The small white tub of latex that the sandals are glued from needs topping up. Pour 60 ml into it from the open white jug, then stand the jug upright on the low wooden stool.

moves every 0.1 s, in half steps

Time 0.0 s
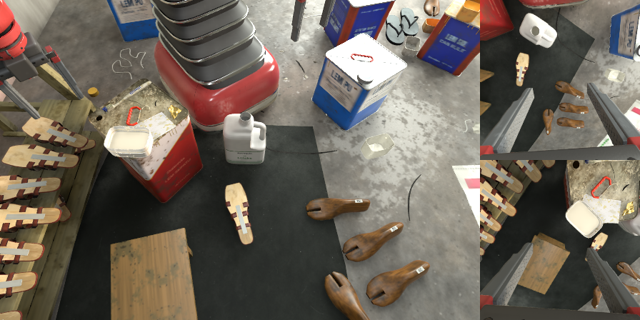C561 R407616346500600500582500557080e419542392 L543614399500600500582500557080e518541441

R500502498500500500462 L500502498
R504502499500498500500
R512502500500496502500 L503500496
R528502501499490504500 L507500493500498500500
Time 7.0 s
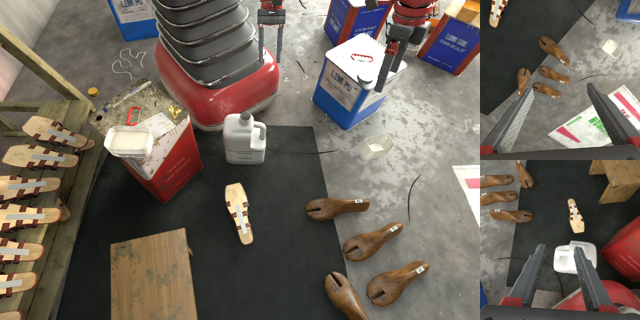C561 R524660424499576436400500501042e483588448 L589630374508598483563508577080e567546429

R500548498e504550503 L498550498e501552504
R498550498e504550503 L500550498e501552504
R500548498e504550503 L500548498e501550504
R498552498e503550505 L500552498e502552502
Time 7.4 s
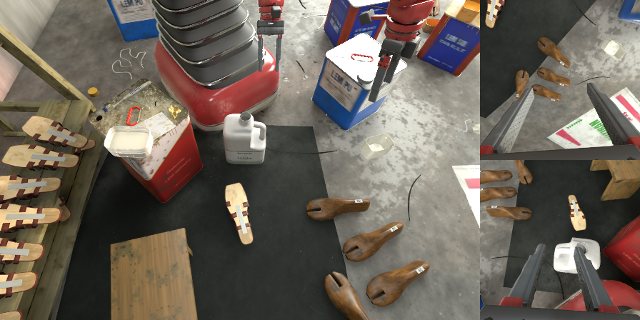C561 R524668423499576435400500501042e483597448 L589638374508598483564508577080e567555429

R500548498e504548503 L498548498e502550502
R500550500e503548505 L500552498e502550502
R500546500e504546503 L500546498e502548502
R500546500e504546503 L500548498e502548502
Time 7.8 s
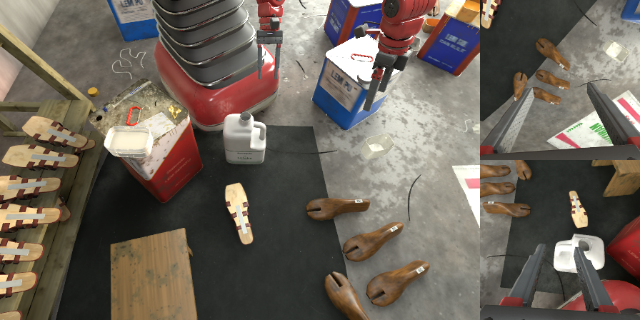C561 R524677423499576436400500501042e483605448 L589647374508598483564508577080e567563429

R500546498e504546501 L498546498e501548504
R500550498e504550503 L498552498e502550502
R500550498e504550503 L500552498e502552502
R498550500e504550503 L500550498e502552502
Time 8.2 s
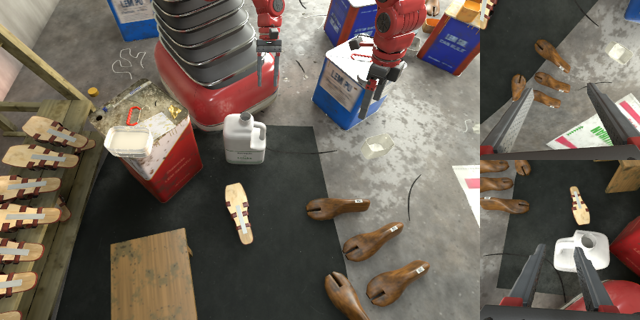C561 R524686423499576436400500501042e483614448 L589656374508598483564508577080e567572429

R498550500e504550503 L500550498e502550502
R498552500e503550505 L500552498e502550502
R500548498e503548505 L500550498e502550502
R500548498e504548503 L500548498e502548502
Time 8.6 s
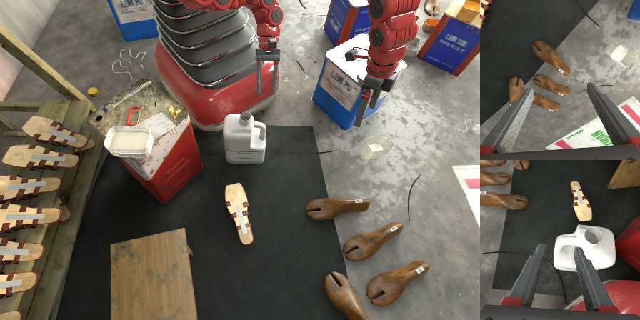C561 R524694423499576435400500501042e483623448 L589664374508598483563508577080e567580429

R500546500e504548503 L498546498e499548504
R500548500e504548503 L500548498e501550504
R500548500e504548503 L500548498e501550504
R500550498e504548503 L500550500e502550502
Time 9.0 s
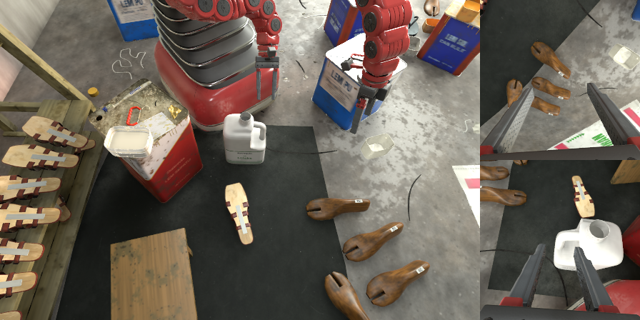C561 R524702424499576436400500501042e483631448 L589672374508598483564508577080e567589429

R500548498e504546503 L500548500e502548502
R500546500e504546503 L500548500e502546502
R500544500e502546500 L500546498e502548502
R498540500e502546498 L498542498e499550504
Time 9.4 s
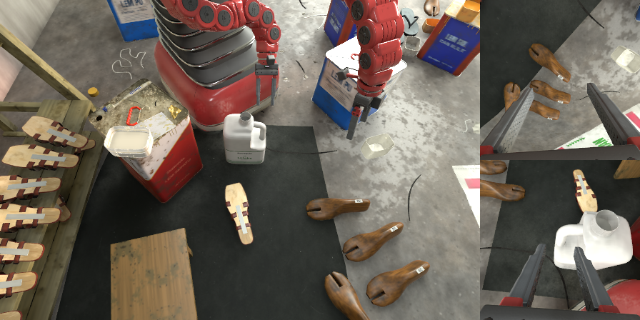C561 R524711424499576436400500501042e483639448 L589681374508598483564508577080e567597429

R498532498e502540498 L500534498e497546506
R500524498e502528500 L500524500e499532504
R500514498e504516503 L500514500
hold
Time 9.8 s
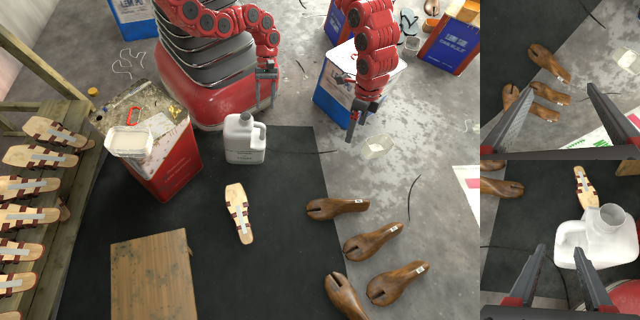C561 R524715423499576436400500501042e483645448 L589684374508598483564508577080e566603430

hold
hold
R499508494
R498518487
R497536475
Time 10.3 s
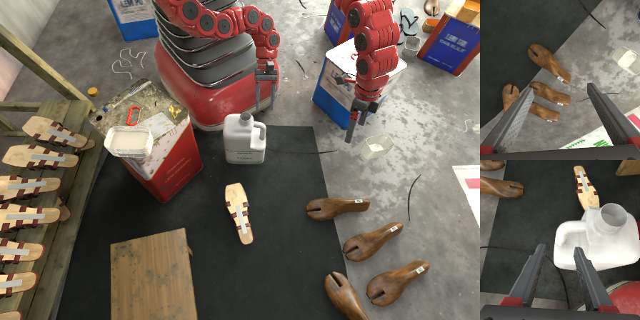C561 R524716423499576436400500501042e483645447 L589684374508598483564508577080e566603430

R495550464
R496562455
R494564448
R498564449
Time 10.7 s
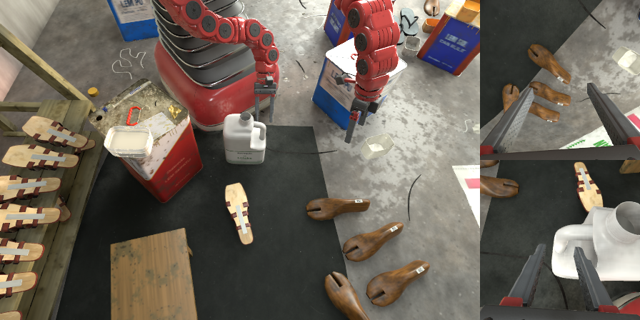C561 R523725415499576435400500502042e483648447 L589684374508598483564508577080e566603430

R497558451
R498552457
R501544464
R501536472
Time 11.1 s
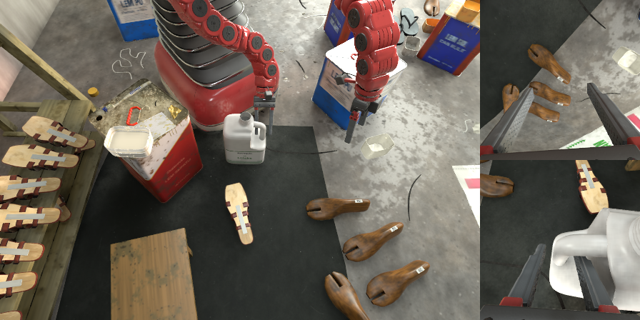C561 R523736406499576435400500502042e486651447 L589684374508598483564508577080e566603430

R500526478
R500514488
R503506496
hold
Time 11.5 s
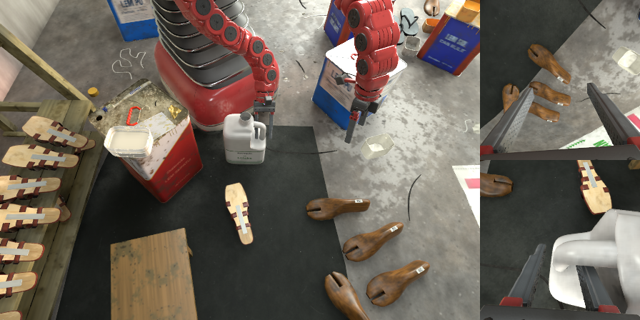C561 R523738405499576436400500501042e488651448 L589685374508598483564508577080e566603430

R498502498500500500460
R500502498500500500460
R500502500500500500460
R500502500500500500465
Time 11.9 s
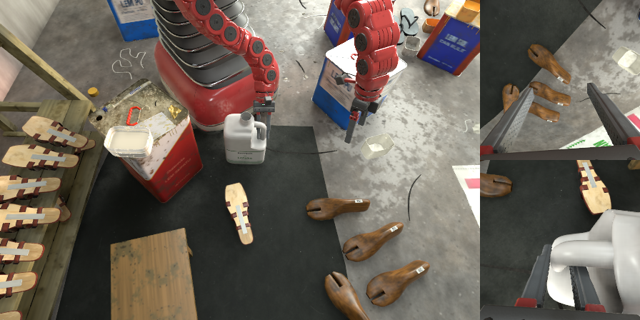C561 R523738404499576435400500501024e488651448 L589685374508598483564508577080e566603430

hold
hold
hold
hold
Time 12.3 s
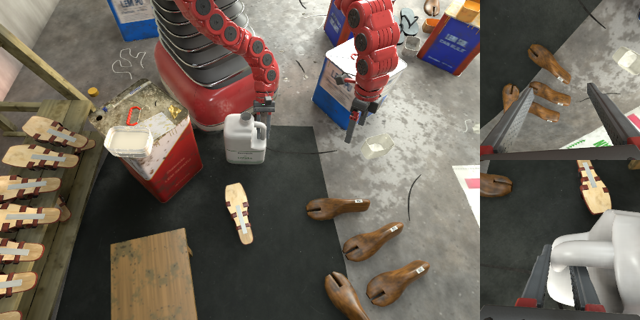C561 R523738404499576435400500501024e488651448 L589685374508598483564508577080e566603430

R500496498
R498488498500502498500
R499474494501506496500
R500460492501510494500
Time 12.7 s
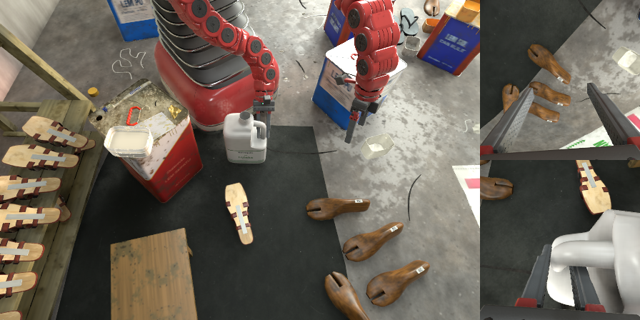C561 R523736404500577436400503504024e485651446 L589685374508598483564508577080e566603430

R497446485500514492500
R494436478496516487500
R491422472496518479500
R487414459494522477500
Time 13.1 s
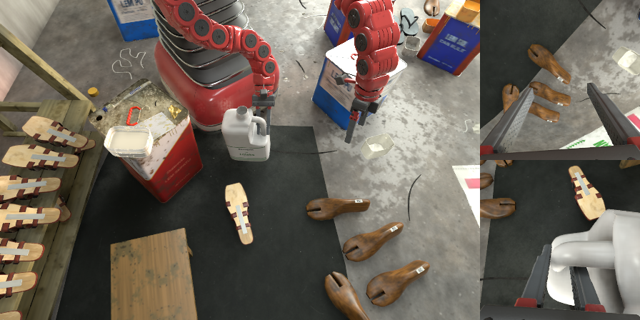C561 R522724401502577436402514514024e480647439 L589685374508598483564508577080e566603430

R482406446493526472500
R478406433491528472500
R475402420488526469500
R472400413488526469500e452454450
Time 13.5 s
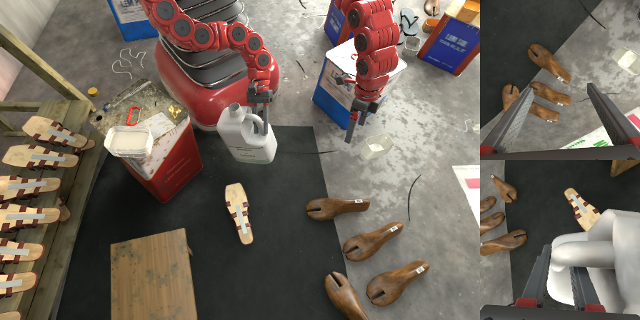C561 R519710391505574433409531527024e470641429 L589685374508598483564508577080e566603430

R468402412487524471500e452452454
R466404410487524473500e455452461
R465408408486522475500e457458469
R465408408486520475500e450470484
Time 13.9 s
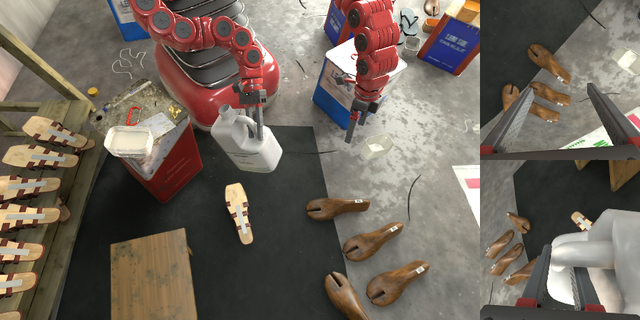C561 R513693376509567427421550536024e460632422 L589685374508598483564508577080e567603430

R458410409486520477500e451478493
R454410408484520479500e455490502
R456408408482518478500e461490501
R452410409482518478500e466498506
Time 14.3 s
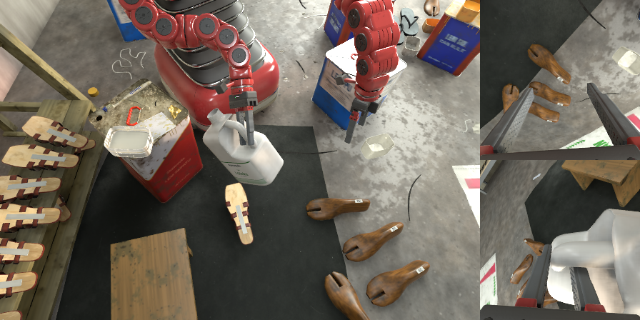C561 R505675357510558419436566540024e451630421 L589685374508598483564508577080e567603430

R449408413484518479500e469492502
R445408416484518479500e470486496
R440410417482518478500e469480490
R436410419481518480500
